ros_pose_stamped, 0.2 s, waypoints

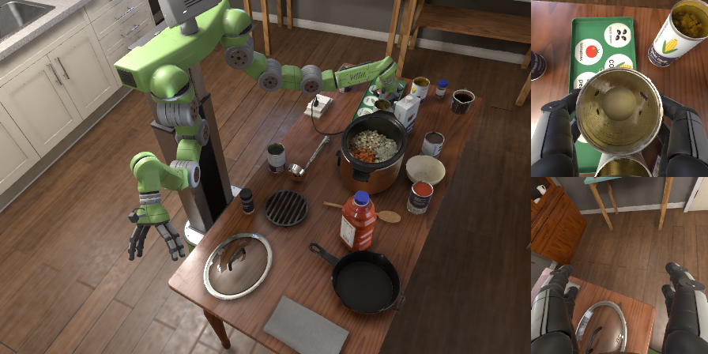R 283 -623 305, 38 -61 -70, -92 -31 -24, 126, tips 18 -74 147, 18 74 147, -18 74 147, -18 -74 147. L 592 610 105, 0 50 -87, 100 0 0, 57, tips 18 36 146, 18 -37 147, -18 -39 146, -18 39 146. Base. Camera 917 -942 1296, -37 54 -75, 87 49 -8
right_pose: {position: {x: 0.2833, y: -0.6228, z: 0.3045}, orientation: {x: 0.721, y: -0.574, z: 0.367, w: 0.129}}
right_gripper: {position: 0.1261}
right_thumb: {thumb_x: 0.0184, thumb_y: -0.0739, thumb_z: 0.1467}
right_index: {index_x: 0.0184, index_y: 0.0737, index_z: 0.1467}
right_middle: {middle_x: -0.0184, middle_y: 0.0737, middle_z: 0.1467}
right_ring: {ring_x: -0.0184, ring_y: -0.0737, ring_z: 0.1467}
left_pose: {position: {x: 0.5916, y: 0.6098, z: 0.1046}, orientation: {x: -0.683, y: -0.683, z: -0.182, w: 0.183}}
left_gripper: {position: 0.0569}
left_thumb: {thumb_x: 0.0185, thumb_y: 0.0360, thumb_z: 0.1462}
left_index: {index_x: 0.0184, index_y: -0.0368, index_z: 0.1465}
left_middle: {middle_x: -0.0184, middle_y: -0.0388, middle_z: 0.1464}
left_ring: {ring_x: -0.0184, ring_y: 0.0387, ring_z: 0.1464}
base: {forward: 0.0000, left: 0.0000, turn_left: 0.000}

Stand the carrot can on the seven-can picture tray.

right_pose: {position: {x: 0.2833, y: -0.6232, z: 0.3043}, orientation: {x: 0.722, y: -0.572, z: 0.369, w: 0.127}}
right_thumb: {thumb_x: 0.0184, thumb_y: -0.0738, thumb_z: 0.1467}
right_index: {index_x: 0.0184, index_y: 0.0736, index_z: 0.1467}
right_middle: {middle_x: -0.0184, middle_y: 0.0736, middle_z: 0.1467}
right_ring: {ring_x: -0.0184, ring_y: -0.0736, ring_z: 0.1467}
left_pose: {position: {x: 0.5916, y: 0.6085, z: 0.0676}, orientation: {x: -0.680, y: -0.686, z: -0.182, w: 0.183}}
left_gripper: {position: 0.0429}
left_thumb: {thumb_x: 0.0180, thumb_y: 0.0182, thumb_z: 0.1423}
left_index: {index_x: 0.0184, index_y: -0.0117, index_z: 0.1406}
left_middle: {middle_x: -0.0184, middle_y: -0.0136, middle_z: 0.1407}
left_ring: {ring_x: -0.0184, ring_y: 0.0130, ring_z: 0.1407}
base: {forward: -0.0003, left: -0.0002, turn_left: 0.000}
